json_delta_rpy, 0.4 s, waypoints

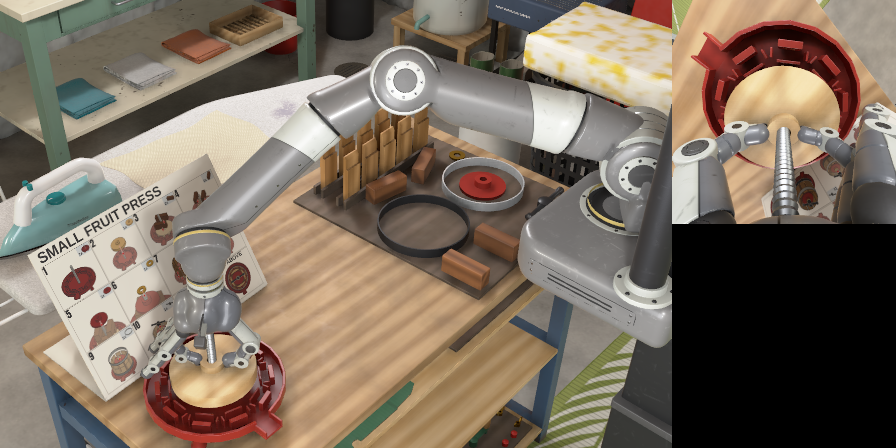R 504 535 100, 2 2 -100, 76 65 2, 34, tips 0 -30 158, 30 108 170, 0 27 160, -30 108 170. Base. Camera -435 1197 1266, 55 -57 -61, -72 -69 0

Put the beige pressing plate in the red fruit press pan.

{"arm": {"rotation": {"roll": -10.4, "pitch": -10.0, "yaw": 1.0}, "grip": 0.12, "thumb": {"thumb_x": 0.0, "thumb_y": 11.6, "thumb_z": -5.1}, "index": {"index_x": 0.0, "index_y": 0.5, "index_z": -0.7}, "middle": {"middle_x": 0.0, "middle_y": -18.0, "middle_z": -7.8}, "ring": {"ring_x": 0.0, "ring_y": 0.5, "ring_z": -0.7}}}
